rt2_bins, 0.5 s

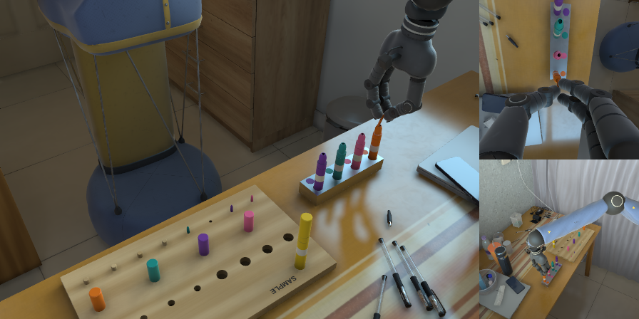R 858 233 155, -10 -3 -99, -99 -4 10, 0, tips 0 -9 176, 15 8 178, -15 8 178. Base. Camera 1369 -461 686, -65 42 -64, 54 84 0

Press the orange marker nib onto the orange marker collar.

0 128 129 145 128 128 128 255 128 128 128 128 128 128 128 128 128 128 128 128
